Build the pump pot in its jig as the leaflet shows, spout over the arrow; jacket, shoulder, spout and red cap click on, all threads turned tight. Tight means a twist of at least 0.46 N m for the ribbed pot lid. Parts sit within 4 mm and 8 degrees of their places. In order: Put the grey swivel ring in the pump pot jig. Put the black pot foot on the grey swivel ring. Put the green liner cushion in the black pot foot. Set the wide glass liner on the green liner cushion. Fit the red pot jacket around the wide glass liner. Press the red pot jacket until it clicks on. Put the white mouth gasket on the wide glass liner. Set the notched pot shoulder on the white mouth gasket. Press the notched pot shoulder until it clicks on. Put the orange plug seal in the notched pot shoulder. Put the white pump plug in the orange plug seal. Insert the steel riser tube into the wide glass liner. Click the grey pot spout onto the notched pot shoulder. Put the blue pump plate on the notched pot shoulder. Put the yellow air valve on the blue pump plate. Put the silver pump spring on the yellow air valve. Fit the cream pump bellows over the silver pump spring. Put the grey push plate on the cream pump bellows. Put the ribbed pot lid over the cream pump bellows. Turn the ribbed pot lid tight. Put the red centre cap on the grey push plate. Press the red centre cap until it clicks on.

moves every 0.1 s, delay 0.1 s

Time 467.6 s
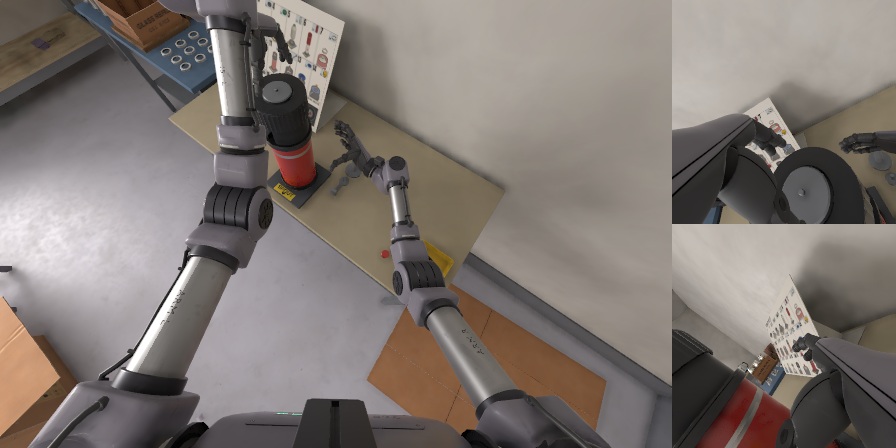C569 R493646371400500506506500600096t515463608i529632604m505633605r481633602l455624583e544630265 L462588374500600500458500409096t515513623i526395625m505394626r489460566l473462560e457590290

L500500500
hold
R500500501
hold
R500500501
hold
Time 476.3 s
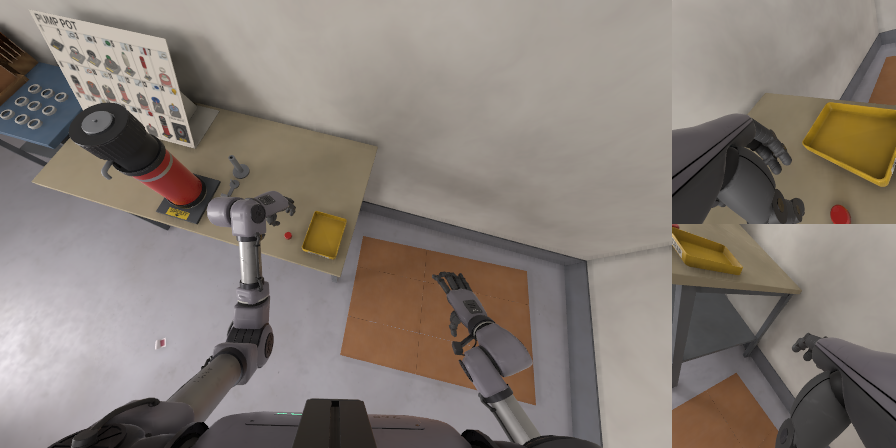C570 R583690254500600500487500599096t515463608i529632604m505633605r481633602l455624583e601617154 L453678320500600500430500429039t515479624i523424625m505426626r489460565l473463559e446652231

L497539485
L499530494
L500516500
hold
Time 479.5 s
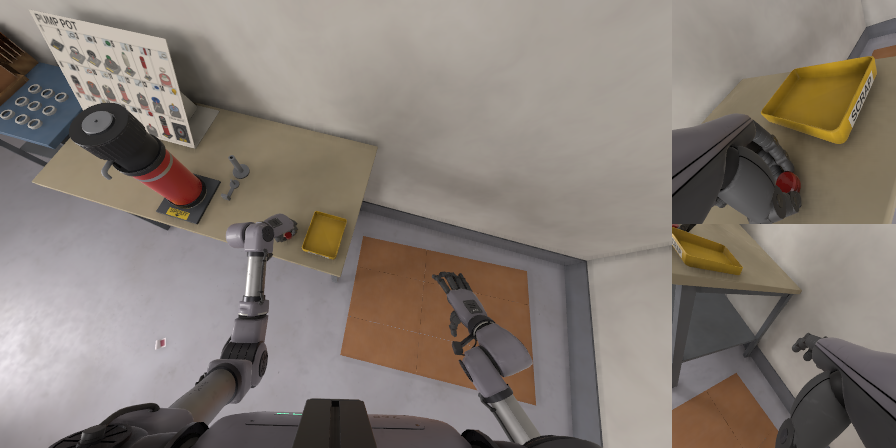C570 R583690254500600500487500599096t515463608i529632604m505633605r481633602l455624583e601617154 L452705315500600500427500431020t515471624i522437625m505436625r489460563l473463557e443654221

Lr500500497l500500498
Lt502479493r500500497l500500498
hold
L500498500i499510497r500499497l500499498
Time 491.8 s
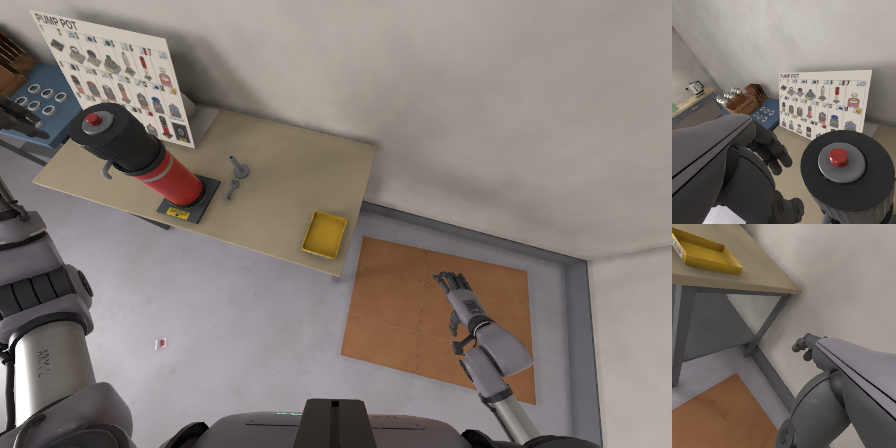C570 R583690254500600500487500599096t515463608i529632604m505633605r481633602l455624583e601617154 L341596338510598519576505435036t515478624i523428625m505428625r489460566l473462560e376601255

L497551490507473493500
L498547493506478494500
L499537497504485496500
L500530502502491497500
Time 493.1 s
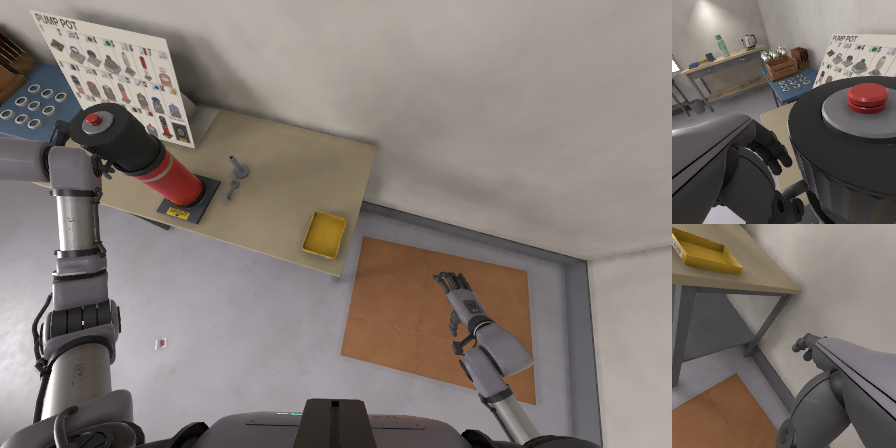C570 R583690254500600500487500599096t515463608i529632604m505633605r481633602l455624583e601617154 L341629338509594533596501472036t515478624i523428625m505428625r489460566l473462560e379618242

hold
L499500501
L498500501
L497500501
L497500500
L497500500
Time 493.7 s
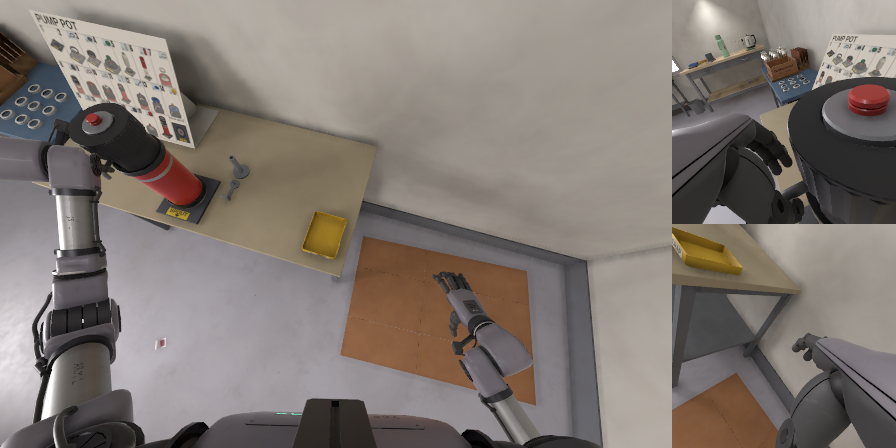C570 R583690254500600500487500599096t515463608i529632604m505633605r481633602l455624583e601617154 L340629339509594533596501471036t515478624i523428625m505428625r489460566l473462560e379618242

L498500501
L499500501
hold
hold
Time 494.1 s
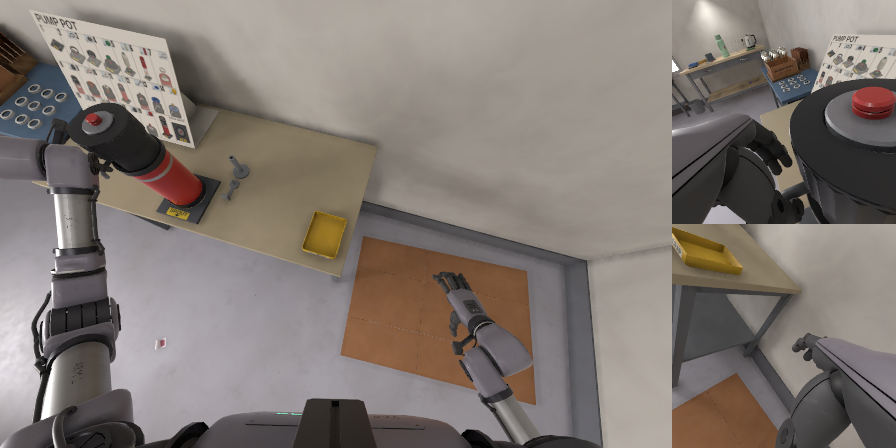C570 R583690254500600500487500599096t515463608i529632604m505633605r481633602l455624583e601617154 L339629339509594533596500471036t515478624i523428625m505428625r489460566l473462560e379618243

L502496497
L503489495
L501481492
L498474491500501500500
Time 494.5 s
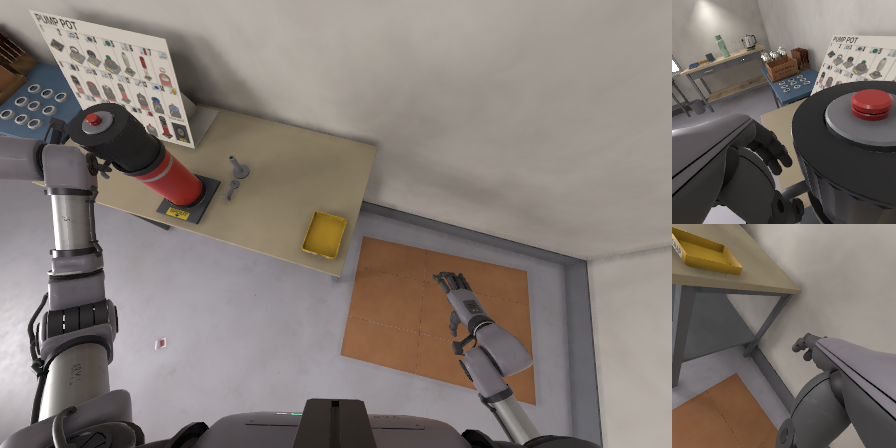C570 R583690254500600500487500599096t515463608i529632604m505633605r481633602l455624583e601617154 L340627338509594533596501471036t515478624i523428625m505428625r489460566l473462560e378617242

L497472490498505501500
L496472490496509503500
L496473490494513504500
L495472490493515505500
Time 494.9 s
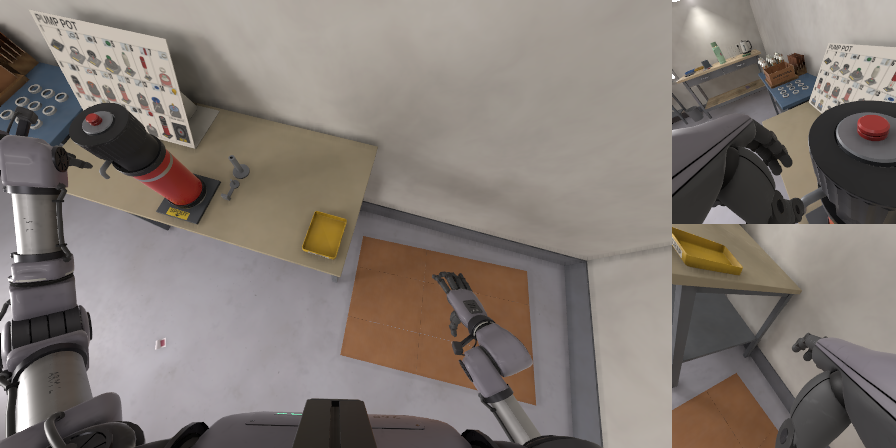C570 R583690254500600500487500599096t515463608i529632604m505633605r481633602l455624583e601617154 L339616334509595530594502465036t515478624i523428625m505428625r489460566l473462560e371610238

L494472490493517506500
L495472490493517506500
L495471490493517506500
L495472490494516505500
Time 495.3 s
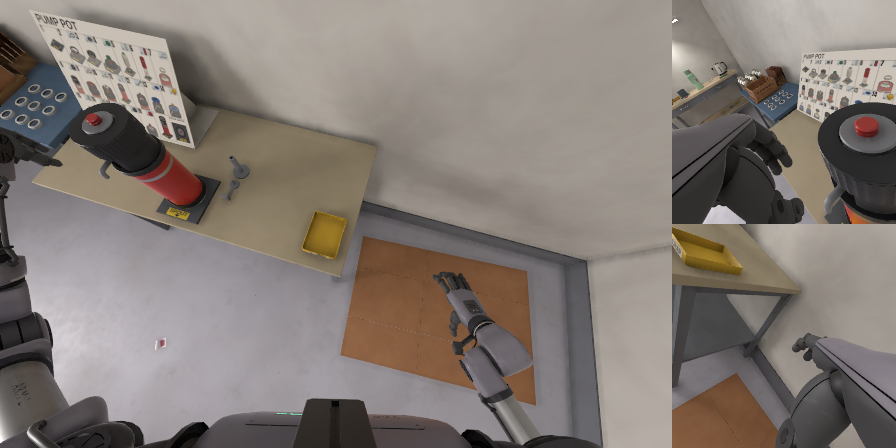C570 R583690254500600500487500599096t515463608i529632604m505633605r481633602l455624583e601617154 L336604329507598518583505444036t515478624i523428625m505428625r489460566l473462560e365600236

L496478492495513504500
L497485494496509503500
L499493497498505501500
L500498499
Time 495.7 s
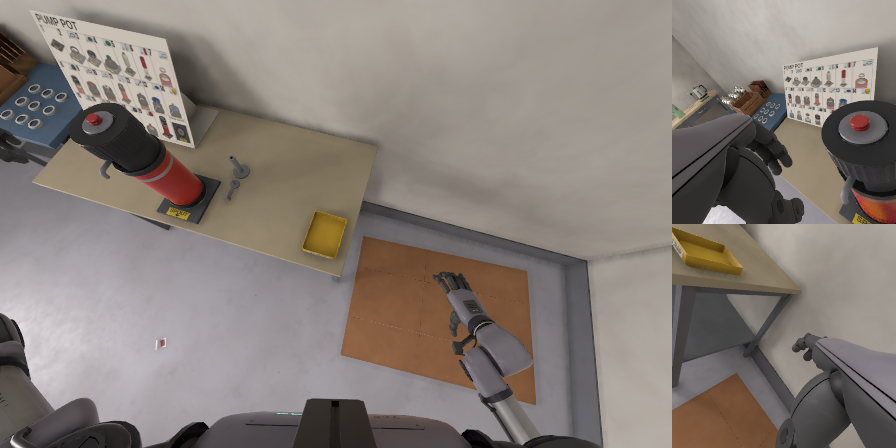C570 R583690254500600500487500599096t515463608i529632604m505633605r481633602l455624583e601617154 L335594325503600509570505428036t515478624i523428625m505428625r489460566l473462560e363594235

hold
hold
hold
L500500500
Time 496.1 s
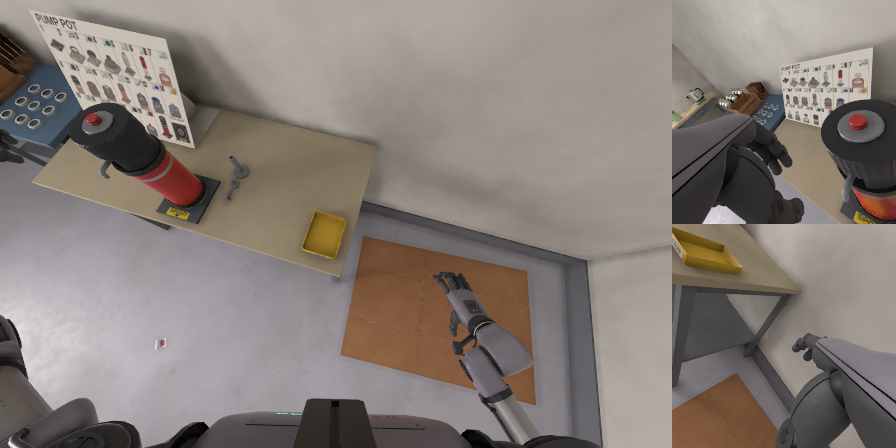C570 R583690254500600500487500599096t515463608i529632604m505633605r481633602l455624583e601617154 L335594325503600508568504427036t515478624i523428625m505428625r489460566l473462560e363593235

hold
hold
hold
hold
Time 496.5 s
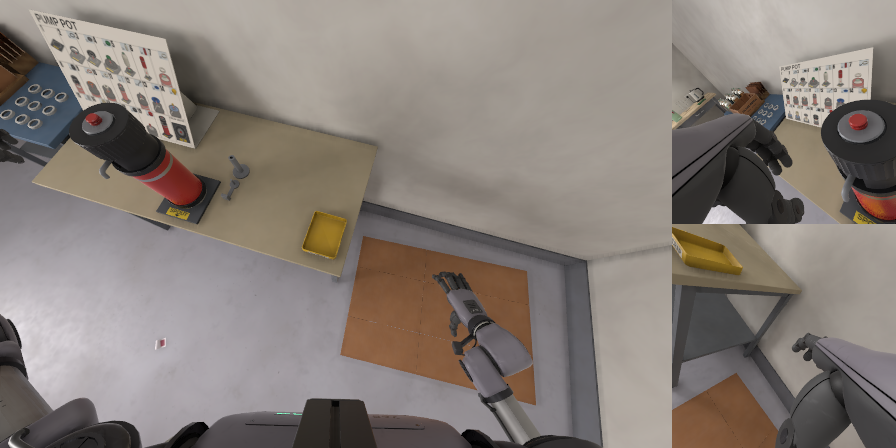C570 R583690254500600500487500599096t515463608i529632604m505633605r481633602l455624583e601617154 L335594325503600509569504427036t515478624i523428625m505428625r489460566l473462560e363593235

hold
hold
hold
hold
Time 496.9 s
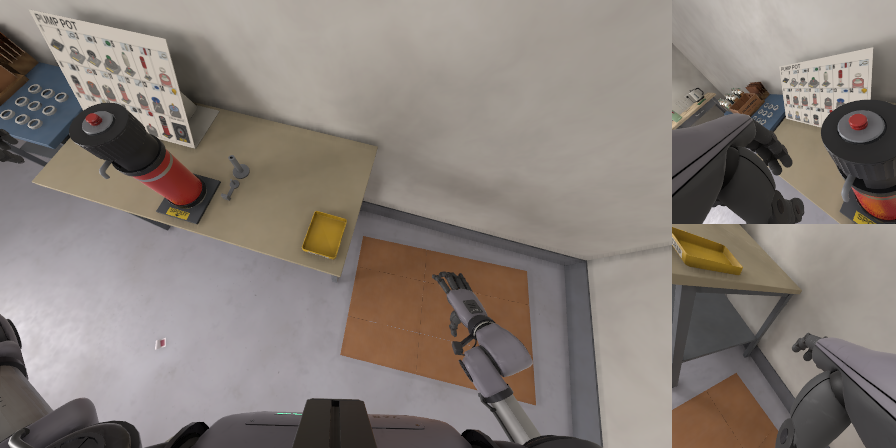C570 R583690254500600500487500599096t515463608i529632604m505633605r481633602l455624583e601617154 L335594325503600509569504427036t515478624i523428625m505428625r489460566l473462560e363593235

done
